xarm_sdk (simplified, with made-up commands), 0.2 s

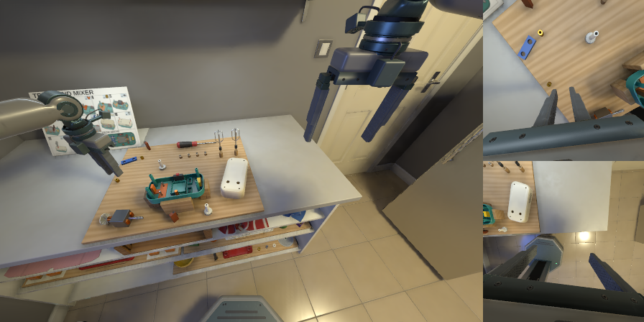R 451 -224 1194, 0 0 -100, 0 -100 0, 128. L 553 486 957, -1 -1 -100, -25 -97 1, 30. Base. Camera 137 1 1408, 73 0 -69, 0 -100 0
right.set_servo_cartesian([451.3, -223.6, 1193.9, 180.0, 0.1, -0.1])
right.set_gripper_position(850)
left.set_servo_cartesian([553.4, 485.6, 957.0, 179.2, 0.1, -14.5])
left.set_gripper_position(198)
base.move(0.0, 0.0, 0.0)

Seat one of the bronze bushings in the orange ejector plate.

right.set_servo_cartesian([451.4, -223.7, 1193.7, 180.0, 0.1, -0.1])
left.set_servo_cartesian([568.4, 521.4, 926.5, 179.7, -0.2, -19.5])
